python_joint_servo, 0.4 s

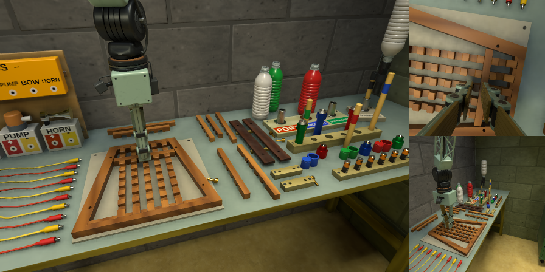R joints 25 56 99 0 24 64, 759 -341 49, 1 0 -100, 100 0 1, 20. Torso joints 221. Base. Camera 152 -356 429, 84 -23 -50, -27 -96 -2
arm.servo_j([0.438, 0.978, 1.730, 0.005, 0.427, 1.125])
arm.gripper.move(0.020)
torso.move(0.221)
base.move(0.000, 0.000, 0.000)

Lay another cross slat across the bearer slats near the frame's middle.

arm.servo_j([0.480, 0.949, 1.733, 0.003, 0.454, 0.840])
arm.gripper.move(0.026)
